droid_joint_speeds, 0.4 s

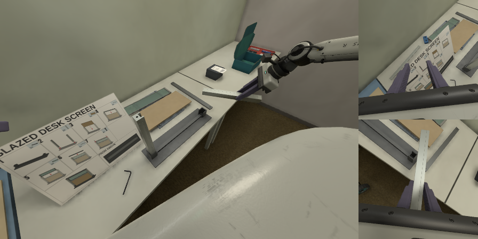R joints 6 112 -34 93 -41 43 -73, 428 -540 191, 42 23 -88, 70 -70 15, 27. L joints 66 74 -39 124 -98 79 24, 493 285 359, 61 -24 -75, -37 -93 -1, 50. Torso joints 399. Base. Head -28 50. Camera 138 -36 583, 57 -30 -77, -47 -88 0

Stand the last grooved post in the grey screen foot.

[0.06, 0.36, 0.35, 0.31, -0.20, 0.01, -0.04, 1.00, 0.00, 0.00, 0.00, 0.00, 0.00, 0.00, 0.00, 0.61, 0.000, 0.000, 0.000, 0.000, 0.00, 0.00]
